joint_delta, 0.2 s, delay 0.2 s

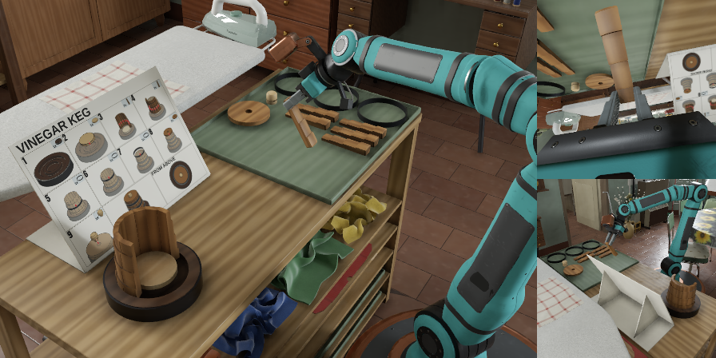R joints 20 -16 119 31 43 -45, 607 -119 176, 66 13 -74, -16 99 2, 25. Camera -172 965 938, 49 -63 -60, -79 -62 0

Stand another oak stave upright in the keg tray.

R526389634843411184489
